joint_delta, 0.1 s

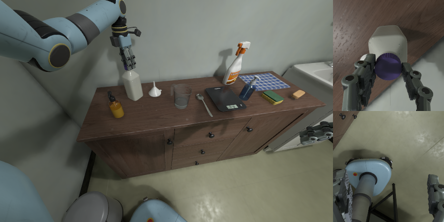R joints 29 0 82 0 -113 0, 509 -241 975, -5 0 -100, 0 -100 0, 104. L joints 35 36 62 29 -102 157, 504 546 1003, -1 0 -100, 12 99 0, 40. Torso joints 603. Camera 136 46 1283, 56 40 -73, 57 -82 0

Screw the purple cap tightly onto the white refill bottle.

R501499498499501500500 L499496489496511436491
